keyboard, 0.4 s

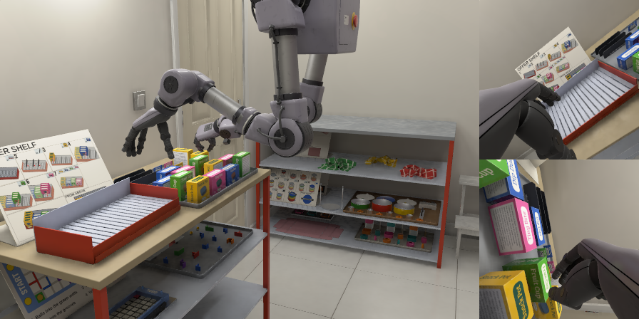R -148 416 1831, -6 76 64, -99 -12 5, 13, tips 15 33 125, 22 61 125, 5 60 125, -11 40 67, -27 38 60. L -245 289 1229, 0 100 0, 90 0 -44, 96, tips 15 12 123, 26 -105 124, 5 -106 125, -16 -106 122, -40 -102 103. Base. Camera 558, 0 25 97, 100 1 0

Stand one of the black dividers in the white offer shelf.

R> a17 f15 s2 k28 e19 j5
